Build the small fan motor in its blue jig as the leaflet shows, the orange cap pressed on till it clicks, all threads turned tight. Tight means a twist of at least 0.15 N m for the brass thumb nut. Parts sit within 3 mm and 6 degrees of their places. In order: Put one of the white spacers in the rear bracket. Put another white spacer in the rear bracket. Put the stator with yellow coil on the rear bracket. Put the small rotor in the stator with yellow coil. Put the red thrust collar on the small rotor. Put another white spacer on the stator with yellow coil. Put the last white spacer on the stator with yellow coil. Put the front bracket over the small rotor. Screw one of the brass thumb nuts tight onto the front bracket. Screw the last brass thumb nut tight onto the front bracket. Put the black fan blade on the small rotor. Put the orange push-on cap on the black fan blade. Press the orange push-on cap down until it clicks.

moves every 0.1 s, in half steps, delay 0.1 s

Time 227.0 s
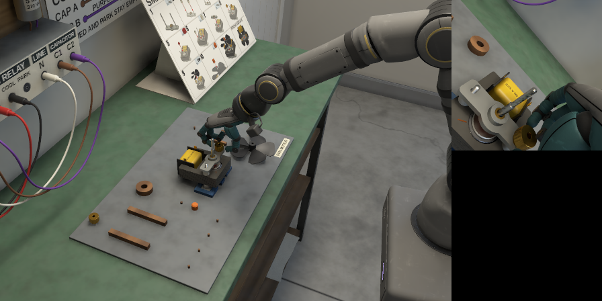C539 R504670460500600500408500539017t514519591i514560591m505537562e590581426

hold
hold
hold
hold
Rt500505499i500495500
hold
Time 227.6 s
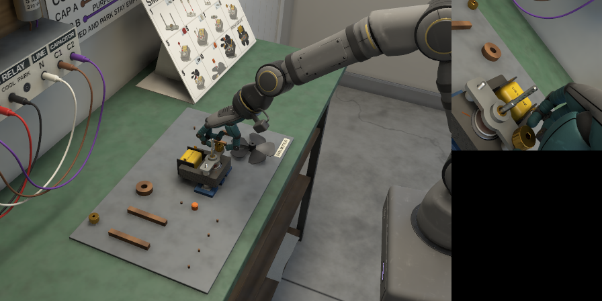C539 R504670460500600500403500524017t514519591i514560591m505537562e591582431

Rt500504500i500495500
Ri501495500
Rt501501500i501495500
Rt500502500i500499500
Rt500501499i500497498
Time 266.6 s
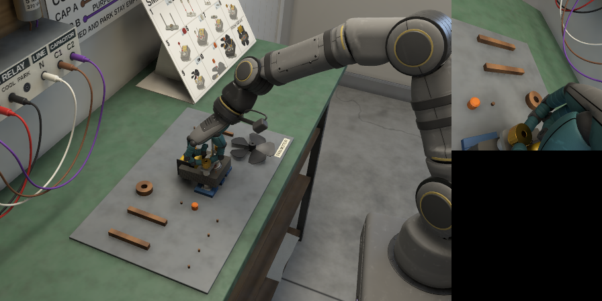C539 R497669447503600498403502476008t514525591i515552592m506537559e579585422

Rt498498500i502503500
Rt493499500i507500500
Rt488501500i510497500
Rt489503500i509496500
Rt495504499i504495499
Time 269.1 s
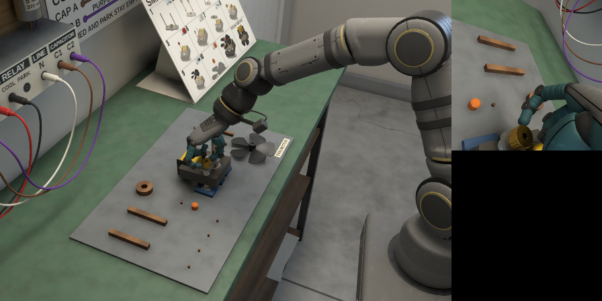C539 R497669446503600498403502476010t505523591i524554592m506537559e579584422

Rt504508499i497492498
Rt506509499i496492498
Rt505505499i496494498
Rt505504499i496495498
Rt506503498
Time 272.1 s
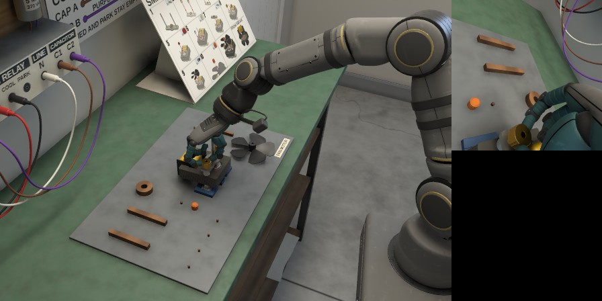C539 R497669447503600498403502476007t511525591i518551592m506537559e579584422

Rt503499500i499500500
Rt503498499i499504500
Rt502497500i499505500
Rt499498499i501504499
Rt494499500i506501500
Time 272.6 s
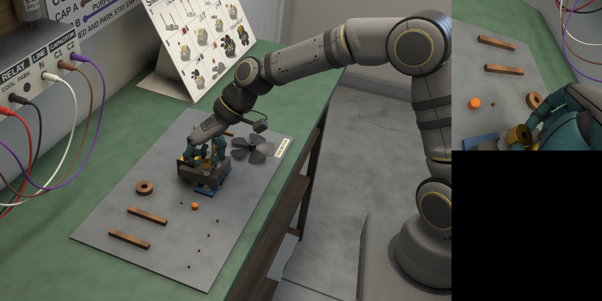C539 R497669447503600498403502476012t516522591i514555592m506537559e579585422

Rt489501500i510498500
Rt489503500i510496500
Rt493504500i505495500
Rt500506499i500494499
Rt504508499i496492498
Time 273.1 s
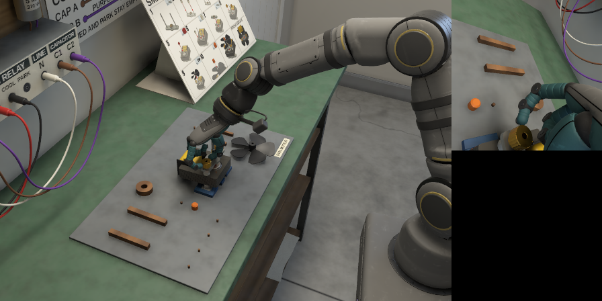C539 R497669446503600498403502476008t504524591i525553592m506537559e579584422

Rt505508498i495492497
Rt505504499i496495498
hold
Rt506503498i496495497
Rt507503498i496495497
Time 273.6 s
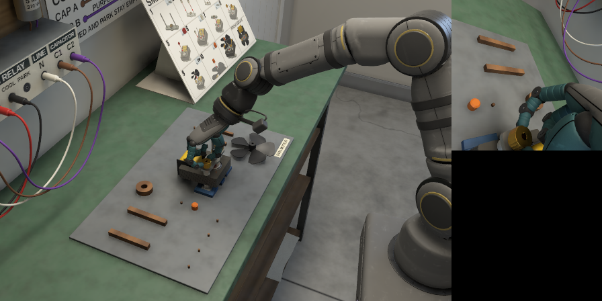C539 R496669446503600498403502476003t506528591i523550592m506537559e579584422

Rt507504498i495496497
Rt508505498
Ri496495497
Rt507505497
hold
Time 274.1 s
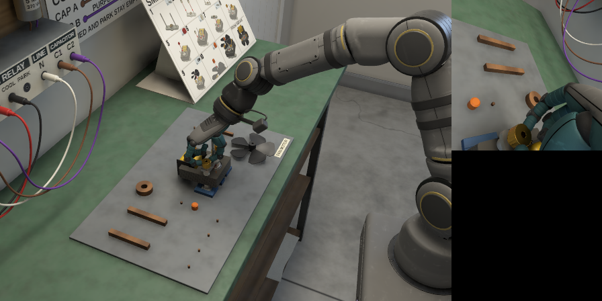C539 R497669447503600498403502476007t512525591i516551592m506537559e579584422

Rt503499499i499502500
Rt502497500i500505500
R499500498t500497500
Rt496498500i504503500
Rt491500500i509499500
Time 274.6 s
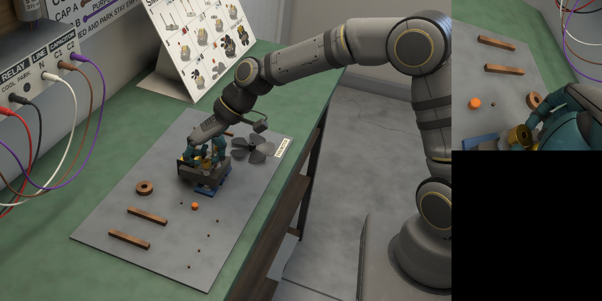C539 R497669446503600498403502476012t516522591i515556592m506537559e579585422

Rt488502500i510497500
Rt491503500i507496500
Rt497505499i502494499
Rt503507499i498492498
Rt505509498i495492497
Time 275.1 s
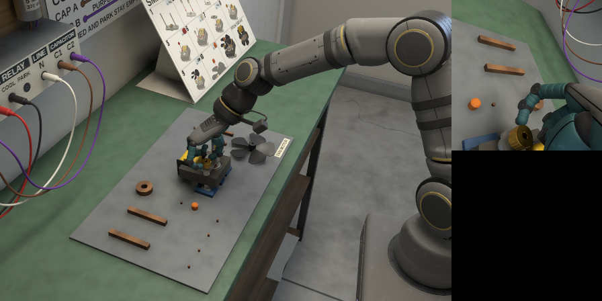C539 R497669446503600498403502476006t504525590i525551591m506537559e579584422

Rt505505499i496494498
Rt505504499i496495498
Rt506503499i496495498
Rt506503498i495496497
Rt507504498
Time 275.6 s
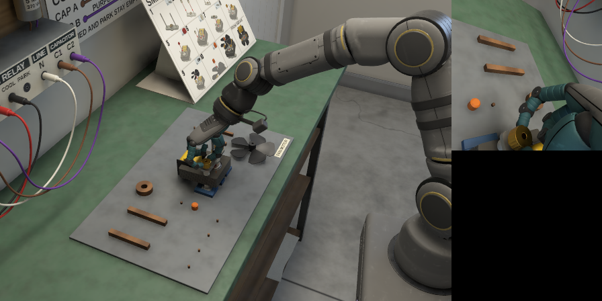C539 R496669446503600498403502476004t507527591i522550592m506537559e579584422

Rt507504498i495495497
Rt507505497i496495497
Rt507505497
hold
Rt503499500i499501500
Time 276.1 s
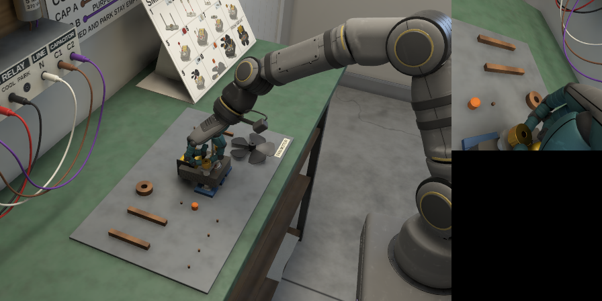C539 R497669447503600498403502476007t513525591i515552592m506537559e579584422

Rt502498500i499504500
Rt501497500i499505500
Rt498498500i502503500
Rt493499500i507500500
Rt489501500i511497500
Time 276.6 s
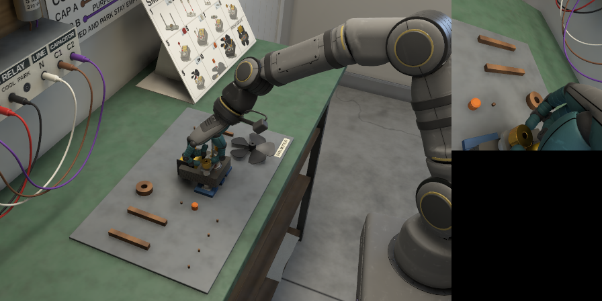C539 R497669446503600498403502476012t514522591i516556592m506537559e579585422

Rt489503500i509496500
Rt494504499i504495499
Rt501506499i499494499
Rt505508498i496492497
Rt506506499i496493498
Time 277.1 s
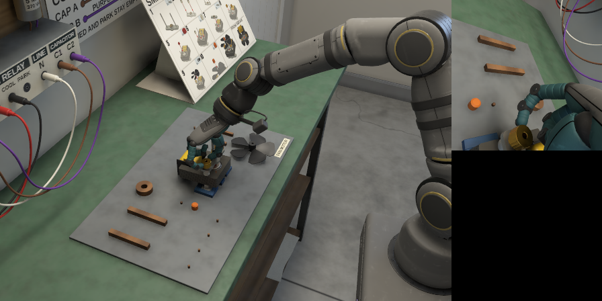C539 R497669446503600498403502476006t504526590i525551591m506537559e579584422

Rt505504499i496495498
hold
Rt506503498i495496497
Rt506503498
Rt507504498i495496497
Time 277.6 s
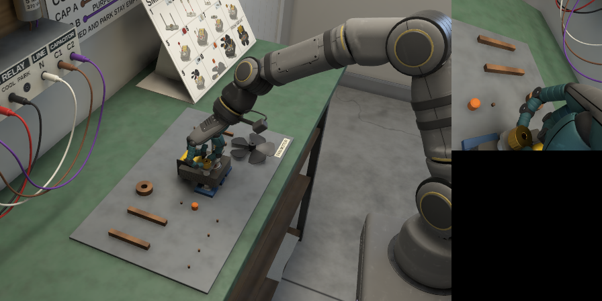C539 R496669446503600498403502476005t507527591i521550592m506537559e579584422

Rt508505498i496495497
Ri496495497
Rt507505497
Rt503499500i498500500
Rt502498499i499503500
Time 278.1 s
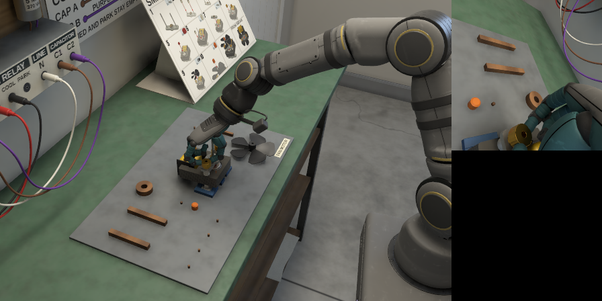C539 R497669447503600498403502476007t514525591i515552592m506537559e579584422

Rt502497500i500505500
Rt500498499
Rt495499500i505502500
Rt490501500i509498500
Rt488502500i510496500
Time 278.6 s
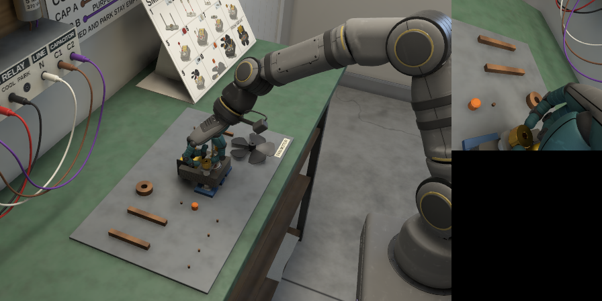C539 R497669446503600498403502476013t514522590i516556592m506537559e579584422

Rt492503500i506495500
Rt498505499i501494499
Rt504508499i497492498
Rt506508498i496492497
Rt505505499i496494498
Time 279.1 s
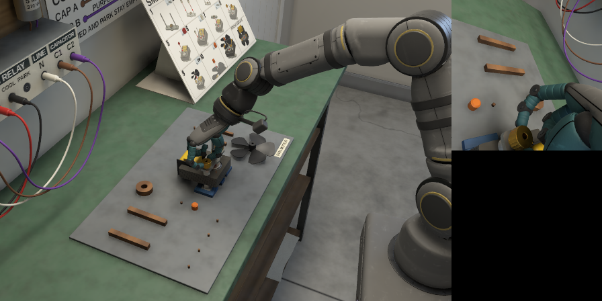C539 R496669446503600498403502476003t505528590i524549591m506537559e579584422

Rt505504499i496495498
Rt505503499
Rt506503498i495496497
Rt507503498i495496497
Rt508504498i495496497
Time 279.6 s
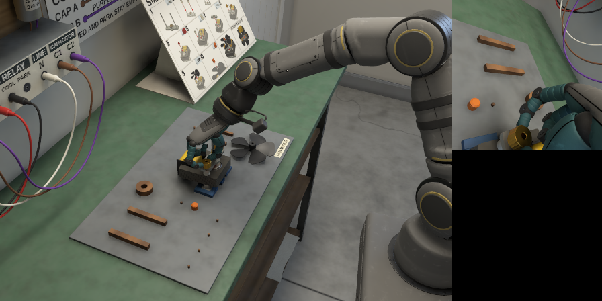C539 R496669446503600498403502476005t508527591i521550592m506537559e579584422

Rt508505498i496495497
hold
Rt506505497
Rt503499499i499501499
Rt502497499i499504499
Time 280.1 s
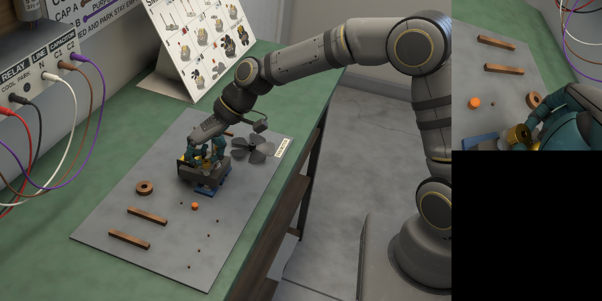C539 R497669447503600498403502476007t514525591i515552592m506537559e579585422

Ri499505500
Rt497498500i503503500
Rt492500500i508500500
Rt489502500i511497500
Rt490503500i508496500
